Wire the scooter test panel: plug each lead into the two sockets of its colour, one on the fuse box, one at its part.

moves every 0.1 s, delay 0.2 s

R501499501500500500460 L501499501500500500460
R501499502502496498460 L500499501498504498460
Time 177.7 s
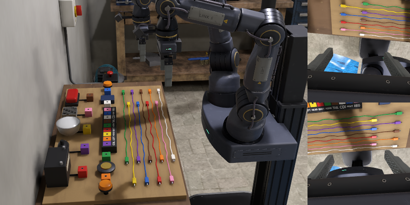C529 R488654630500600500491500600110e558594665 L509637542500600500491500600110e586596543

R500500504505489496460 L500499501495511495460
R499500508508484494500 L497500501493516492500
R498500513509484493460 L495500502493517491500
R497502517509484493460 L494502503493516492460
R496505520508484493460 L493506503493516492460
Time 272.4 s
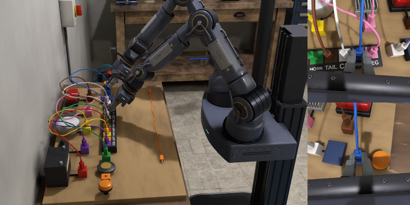C529 R447712675440577478465500594012e533607686 L452712619436577506509500600012e546612606

R502498499500501500510 L502498499500500500510
R502498499500501500506 L502498499500500500506
hold
hold
R502497500 L502498499
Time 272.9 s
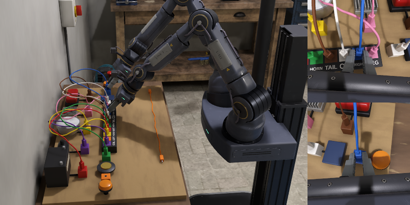C529 R447712675440577478466500594021e533606686 L452711619436577506509500600021e546612606

R505487502500499500500 L505487499
R509475502501498499500 L510475498499501499500
R509471500506495497500 L510471497495504495500
R506473499511492493500 L507473495491508491500
R505474500514491491500 L506474490488510489500
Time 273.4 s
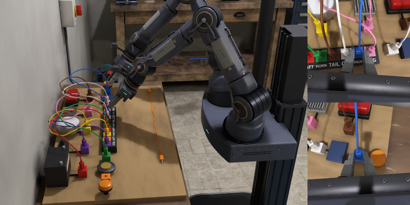C529 R450703676442578478463498593018e539602681 L456703619438579505511502599018e550607601

R509475501515491491503 L509475486488511488503
R513478501514490491500 L514478482488511488500
R516484501514490491500 L518483478489511488500
R518491502514490491500e506500475 L520491474489510488500
R520496502514490492500 L522496471488510488500
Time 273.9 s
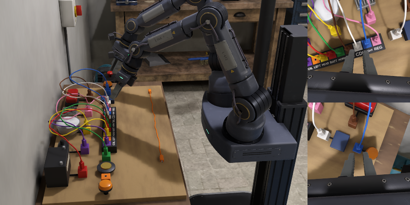C529 R455692676458590491446483582021e545599664 L461692611456590497532518593018e551602587

R521499502514490492500 L525499468488510488500
R523500503514490491500 L527499465488511488500
R525499502514490491500 L528500463489510489500
R526499502514491491500 L529500462488510489500
R526500503514491491500 L529500462488510489500
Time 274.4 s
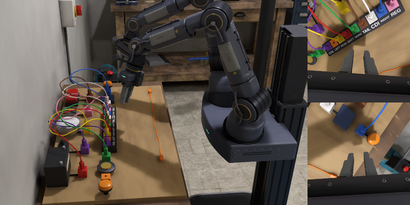C529 R466691678473596509429474565021e549599654 L473691594475595484554528580021e554599578

R526500503514490491500 L530500461488511488500
R526501503514490491500 L530501461488510488500
R527503503514490491500e510504477 L530502461488510488500
R525506503513490491500 L528505463488510488500
R524508503514490491500 L527508464488511488500
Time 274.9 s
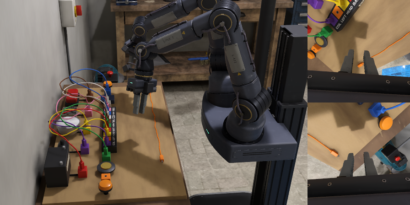C529 R479692679485594529415473544021e555599644 L489692574490594467573529561021e559597571

R522511503514491492500 L525511467488510488500
R522513503514491492500 L524513469489510489500
R520515502513490491500 L522515471488510489500e494502507
R517515502513490491500 L519515476488510489500e491504511
R514516502514491491500 L516516481488511488500e486506514
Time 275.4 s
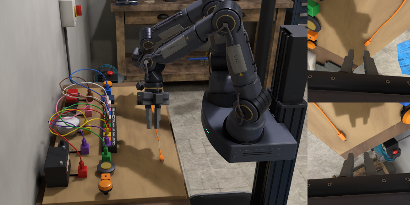C529 R489697681491587548406478524021e557603634 L500697558500587451588523542021e559597569

R512516502514491491500 L514516483488511488500
R508515501513490492500 L510514488489510489500
R506513501513490491500 L507513493488510489500
R503511500513491492500 L503511498489510489500
R501509500512492493500 L501509500490509490500
